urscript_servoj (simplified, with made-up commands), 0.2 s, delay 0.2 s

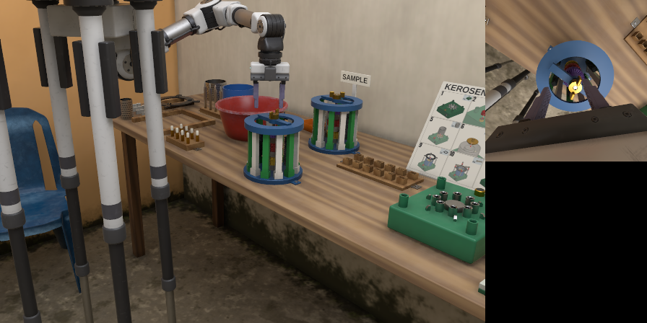R joints 32 111 88 108 68 85 -154, 254 -463 218, -1 1 -100, 26 -97 -1, 62. Torso joints 646. Base. Camera -1100 -748 558, 90 24 -35, 26 -97 0
servoj([0.5503, 1.9417, 1.5344, 1.8875, 1.1920, 1.4898, -2.6912])
rq_move(111)
set_torso([0.646])
set_base([0.000, 0.000, 0.0000])

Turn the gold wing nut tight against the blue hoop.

servoj([0.6086, 1.9389, 1.5556, 1.8264, 1.1998, 1.4927, -2.6829])
set_base([0.000, 0.000, 0.0002])
